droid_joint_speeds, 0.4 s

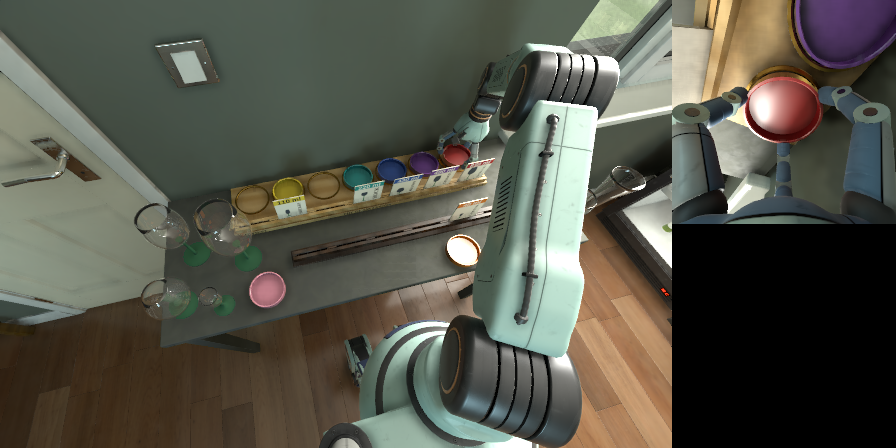R joints 31 56 63 4 54 -33, 536 -335 46, 0 0 -100, 100 0 0, 85, tips 0 -52 146, 44 24 146, -44 24 147. Torso joints 286. Base. Head -14 62. Camera 34 195 717, 45 -11 -88, -24 -97 0

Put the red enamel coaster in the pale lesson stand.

[0.00, 0.03, -0.01, 0.00, -0.02, 0.00, 0.50, 0.000, 0.000, 0.000, 0.000, 0.000, 0.000, 0.000, 0.000, 0.000, 0.000, 0.000, 0.000, 0.000, 0.00, 0.00]
